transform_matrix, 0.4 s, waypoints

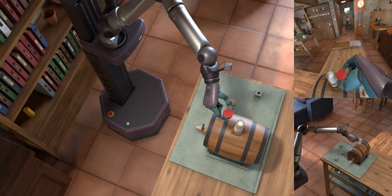R 759 -148 351, 71 -1 -71, -2 -100 0, 19, tips 15 24 124, 15 70 125, 6 45 63, -10 43 56, -22 41 51. Base. Camera 892 -639 1547, -34 29 -90, 84 53 -14
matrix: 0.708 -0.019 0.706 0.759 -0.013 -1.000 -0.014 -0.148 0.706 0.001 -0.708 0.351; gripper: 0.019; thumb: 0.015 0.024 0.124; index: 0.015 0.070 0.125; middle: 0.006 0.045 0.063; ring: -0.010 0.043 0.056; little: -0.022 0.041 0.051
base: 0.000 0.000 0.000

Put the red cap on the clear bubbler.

matrix: 0.712 -0.020 0.701 0.809 -0.017 -1.000 -0.012 -0.150 0.701 -0.004 -0.713 0.350; gripper: 0.004; thumb: 0.016 0.042 0.119; index: 0.017 0.053 0.120; little: -0.021 0.040 0.052
